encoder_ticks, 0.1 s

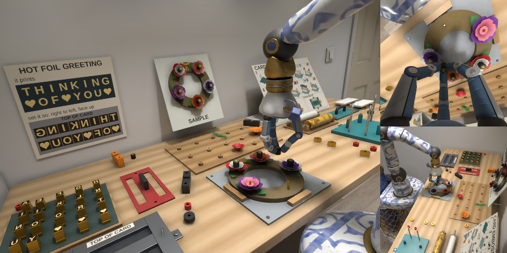R joints -29 -8 -22 128 -5 60 -19, 345 24 92, 0 -2 -100, 87 48 -1, 11, tips 0 -15 146, 13 7 146, -10 6 146. Torso joints 427. Base. Camera 6 460 344, 83 -45 -32, -50 -86 -9
1716,1952,1802,3507,1996,2732,1833,11,0,-15,146,13,7,146,-10,6,146,427,0,0,2048

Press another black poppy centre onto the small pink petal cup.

1676,1971,1868,3491,2019,2730,1926,0,0,0,138,-7,-4,134,8,-5,134,427,0,0,2048
